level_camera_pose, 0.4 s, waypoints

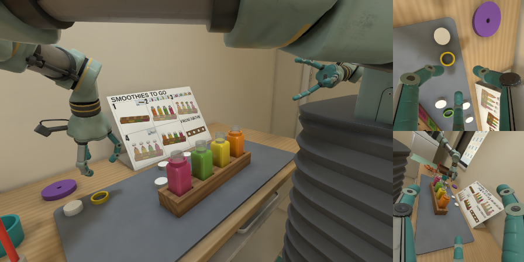R 398 57 703, -95 8 -30, -30 -2 95, 142, tips 0 -82 147, 71 41 147, -71 41 147. L -283 223 454, -18 96 22, -85 -26 47, 60, tips 0 38 146, 33 -19 147, -33 -19 146. Base. Camera 346, -2 31 95, 100 5 0
R600514426405508470470498595142t500500500i500500500m500500500 L429556363482596522415474547060t500500500i500500500m500500500 B500500500

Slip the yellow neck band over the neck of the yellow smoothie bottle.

L427578361500600500406500534060
